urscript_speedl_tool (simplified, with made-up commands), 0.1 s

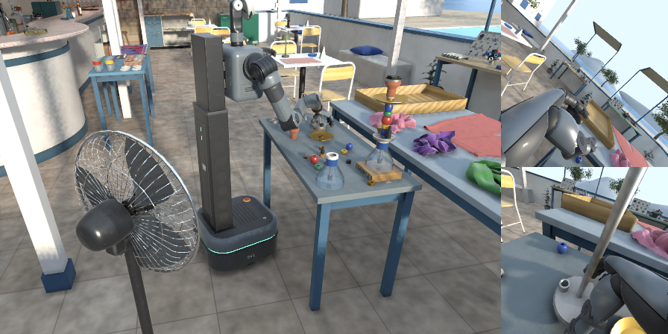R 425 753 2077, -10 94 33, 97 1 25, 96, tips 17 -11 122, 29 107 123, 6 109 124, -18 108 120. L 132 380 2352, 79 17 -59, -60 0 -80, 36, tips 17 -20 124, 26 -73 125, 6 -73 124, -13 -40 67. Base. Camera 1492, -1 45 89, 100 1 0

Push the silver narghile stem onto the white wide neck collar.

right: speedl(in_tool([-0.022, 0.007, 0.041, 0.00, 0.00, 0.00]), a=5)
right: rq_move(0)
right: set_thumb([0.000, 0.024, 0.011])
right: set_index([0.000, 0.000, 0.000])
right: set_middle([0.000, 0.000, 0.000])
right: set_ring([-0.004, -0.018, 0.009])
left: speedl(in_tool([0.000, 0.000, 0.000, 0.00, 0.00, 0.00]), a=5)
left: rq_move(159)
left: set_thumb([0.000, 0.000, 0.000])
left: set_index([0.000, 0.000, 0.000])
left: set_middle([0.000, 0.000, 0.000])
left: set_ring([0.000, 0.000, 0.000])
set_base([0.000, 0.000, 0.00])
